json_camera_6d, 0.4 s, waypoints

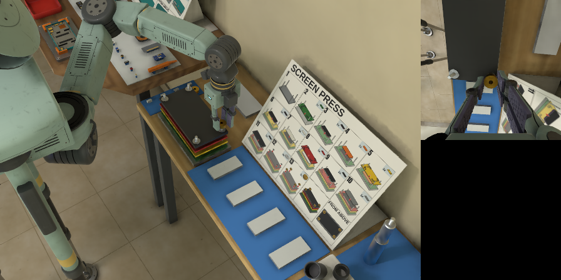R 33 -53 1322, 1 64 77, 81 -45 37, 25. Camera 1099, -1 -64 -77
{"arm": {"position": [0.033, -0.053, 1.322], "rotation": [-0.580, -0.622, 0.526, 0.814, -0.450, 0.367], "gripper": 0.025}}

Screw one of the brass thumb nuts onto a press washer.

{"arm": {"position": [0.033, -0.046, 1.330], "rotation": [-0.450, -0.683, 0.576, 0.893, -0.350, 0.283], "gripper": 0.014}}
